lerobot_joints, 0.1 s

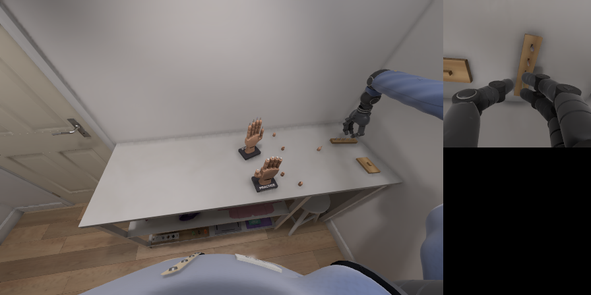R joints 91 50 -109 46 -75 -1 80, 873 -817 949, 0 -25 -97, 99 13 -3, 11, tips 0 -18 177, 15 16 178, -15 16 178. Torso joints 795. Base. Camera 136 -7 1609, 66 3 -75, 4 -100 -1
{"j1.pos": 90.5, "j2.pos": 50.3, "j3.pos": -109.1, "j4.pos": 45.9, "j5.pos": -75.4, "j6.pos": -1.5, "j7.pos": 79.5, "grip.pos": 7, "thumb_x.pos": 0.0, "thumb_y.pos": -17.6, "thumb_z.pos": 177.2, "index_x.pos": 15.2, "index_y.pos": 16.4, "index_z.pos": 178.3, "middle_x.pos": -15.2, "middle_y.pos": 15.8, "middle_z.pos": 178.5, "t1.pos": 795.5, "forward.pos": 0.0, "left.pos": 0.0, "turn_left.pos": 0.0}

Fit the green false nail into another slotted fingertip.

{"j1.pos": 89.7, "j2.pos": 51.5, "j3.pos": -106.5, "j4.pos": 46.1, "j5.pos": -74.1, "j6.pos": -4.1, "j7.pos": 93.1, "grip.pos": 7, "thumb_x.pos": 0.0, "thumb_y.pos": -17.9, "thumb_z.pos": 177.3, "index_x.pos": 15.2, "index_y.pos": 17.0, "index_z.pos": 178.3, "middle_x.pos": -15.2, "middle_y.pos": 15.6, "middle_z.pos": 178.5, "t1.pos": 793.4, "forward.pos": 0.0, "left.pos": 0.0, "turn_left.pos": 0.0}
